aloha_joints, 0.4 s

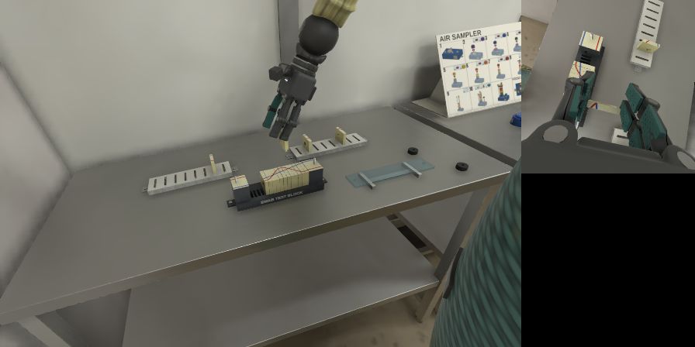R joints 160 12 -6 128 44 -24 75, 626 -229 163, 28 39 -88, 82 -57 1, 51. Torso joints 605. Base. Camera 232 259 457, 57 -59 -57, -76 -64 -10
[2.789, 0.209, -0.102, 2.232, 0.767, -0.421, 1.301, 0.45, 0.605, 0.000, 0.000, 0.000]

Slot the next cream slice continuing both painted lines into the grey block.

[2.747, 0.146, 0.093, 2.254, 0.881, -0.306, 1.359, 0.37, 0.605, 0.000, 0.000, 0.000]
